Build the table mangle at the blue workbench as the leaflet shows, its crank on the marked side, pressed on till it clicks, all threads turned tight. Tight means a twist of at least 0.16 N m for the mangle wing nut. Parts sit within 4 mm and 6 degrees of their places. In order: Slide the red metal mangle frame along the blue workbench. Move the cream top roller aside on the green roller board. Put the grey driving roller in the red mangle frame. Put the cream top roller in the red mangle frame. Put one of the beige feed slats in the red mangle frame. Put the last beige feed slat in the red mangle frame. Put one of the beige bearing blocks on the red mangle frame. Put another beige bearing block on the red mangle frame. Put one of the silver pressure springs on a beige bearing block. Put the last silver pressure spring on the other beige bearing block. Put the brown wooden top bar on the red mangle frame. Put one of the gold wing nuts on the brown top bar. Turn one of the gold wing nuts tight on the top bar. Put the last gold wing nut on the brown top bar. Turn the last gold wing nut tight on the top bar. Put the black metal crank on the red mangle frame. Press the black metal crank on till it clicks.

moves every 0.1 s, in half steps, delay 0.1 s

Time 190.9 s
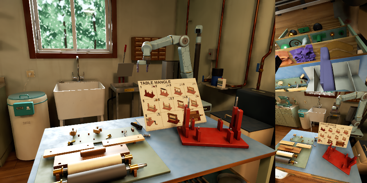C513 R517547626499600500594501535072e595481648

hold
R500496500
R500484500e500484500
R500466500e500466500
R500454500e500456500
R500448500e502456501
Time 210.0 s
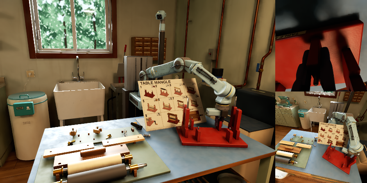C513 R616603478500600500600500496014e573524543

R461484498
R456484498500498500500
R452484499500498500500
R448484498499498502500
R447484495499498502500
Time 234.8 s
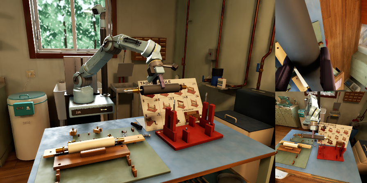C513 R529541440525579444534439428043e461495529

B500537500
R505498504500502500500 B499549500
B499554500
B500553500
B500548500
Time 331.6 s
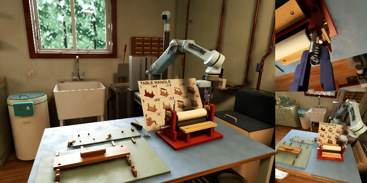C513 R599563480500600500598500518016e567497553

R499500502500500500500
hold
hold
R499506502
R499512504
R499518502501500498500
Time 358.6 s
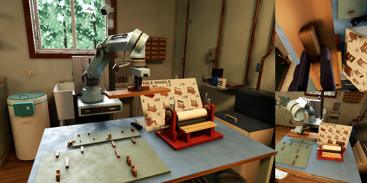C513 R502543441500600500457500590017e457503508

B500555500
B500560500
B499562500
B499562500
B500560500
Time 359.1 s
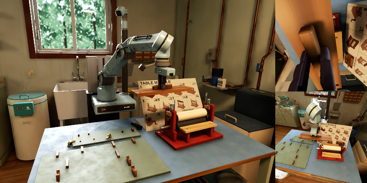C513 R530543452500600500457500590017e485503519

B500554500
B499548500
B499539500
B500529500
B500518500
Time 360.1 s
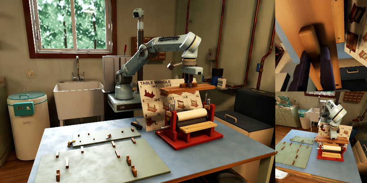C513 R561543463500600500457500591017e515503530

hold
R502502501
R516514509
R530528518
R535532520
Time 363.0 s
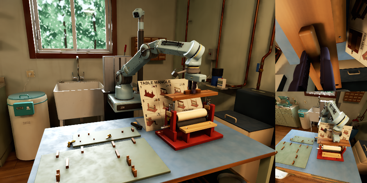C513 R567552467500600499457501590017e517503532

R499506497
R501506498
R503506499
R502506501
R501506503
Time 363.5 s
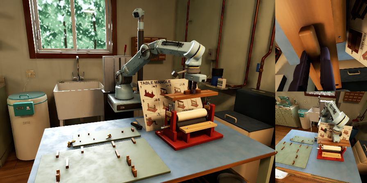C513 R567552467500600500457500590017e518503532

hold
R499506504
hold
R497506501
R497500497
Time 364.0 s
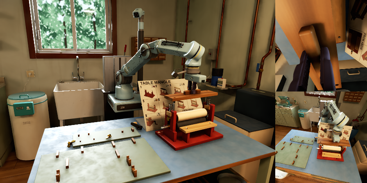C513 R567553468500600500457500590017e517502532

R497496497
hold
R499498497
hold
hold
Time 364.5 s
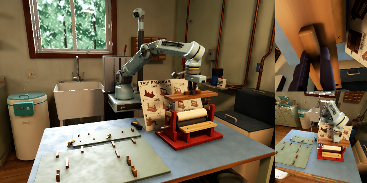C513 R567553468500600500457500590017e517503532

hold
hold
hold
hold
hold
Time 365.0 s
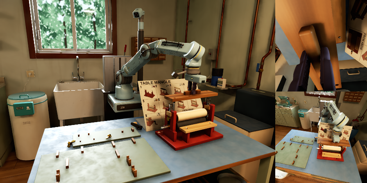C513 R567553467500600500457500590017e518503532

hold
R498502499
R498504499
R498504499
hold
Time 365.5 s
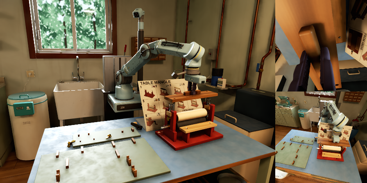C513 R567554468501600500457500590017e517503532

hold
hold
hold
hold
hold
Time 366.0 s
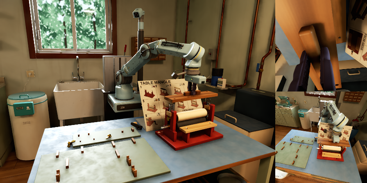C513 R567554468501600500457500590017e517503532

hold
hold
hold
R498510499
R498520499
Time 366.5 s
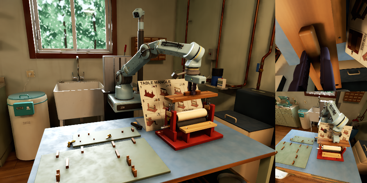C513 R567554467501600500457500590017e517503532

R498526499
R498522499
R498514499
hold
hold
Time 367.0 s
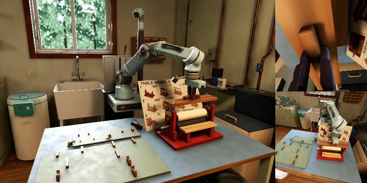C513 R567559468500600500457500590017e517503532

hold
hold
hold
hold
hold
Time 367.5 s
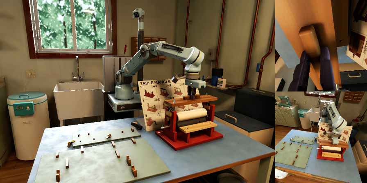C513 R567559468500600500457500590017e517503532

hold
hold
hold
hold
hold
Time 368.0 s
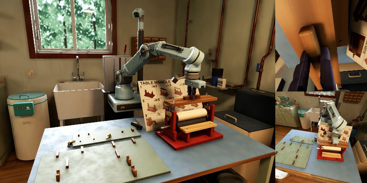C513 R567559468501600500457500590017e517503532

hold
hold
hold
hold
hold
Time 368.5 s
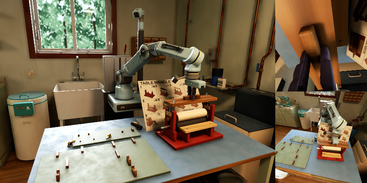C513 R567559468501600500457500590017e517503532

hold
hold
hold
hold
hold
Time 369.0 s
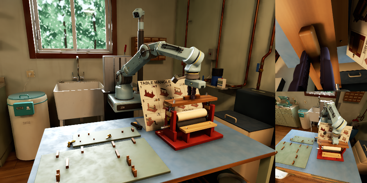C513 R567559468501600500457500590017e517503531

hold
hold
hold
hold
hold
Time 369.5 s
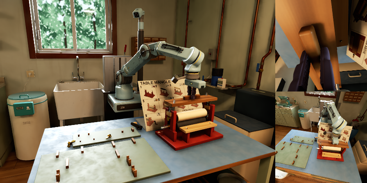C513 R567559467501600500457500590017e517503532

hold
R498500499499500502510
R498500499499500502509
hold
hold
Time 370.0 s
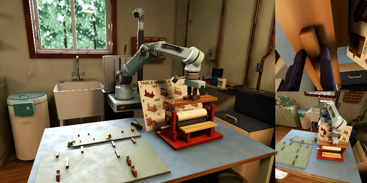C513 R567559467500600500457500590026e517503532

hold
R499502502
R499500504
R499484504
R497464501500502500539
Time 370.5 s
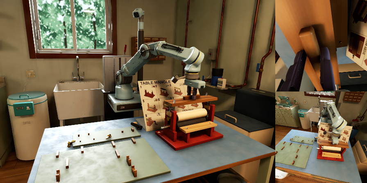C513 R567559468500600500457500590026e517502532

R486454498501508498500
R470454494499516496500
R446472491501534492500
R426490488500552487500
R413498484503562484500
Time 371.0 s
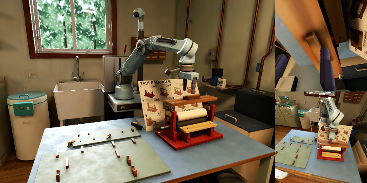C513 R558550466504600500476501597065e512496533

R410498485504566482500
R410500485506566483500
R410498485508566484500
R413498484512564483500
R410500485515564482500
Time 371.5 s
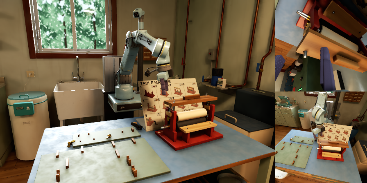C513 R534549462520598498536495593065e494485537

R410500485515564482500
R410498485516564482500
R411498483518562483500
R411498483519562481500
R412498486521562482500
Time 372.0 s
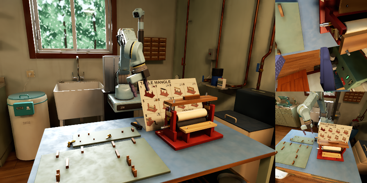C513 R510549457535594496579473555065e481481537

R410498485525560481500
R411500483527558482500
R411502483527558482500
R412508486528558480500
R415518484530556480500
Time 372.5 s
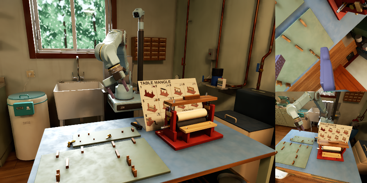C513 R485549453548587495587452495065e469483534

R419534484534556480500
R427546486535554478500
R438562490537552478500
R448574491539552479500
R463580492539552479500
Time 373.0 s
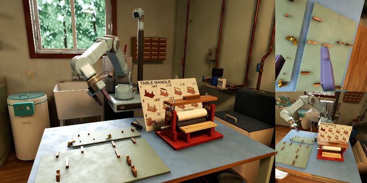C513 R466561449562579494560449438065e457493527

R472584495539550479500
R476590496543548478500
R477588494545546479500
R476588496545544479500
R478584497543542478500
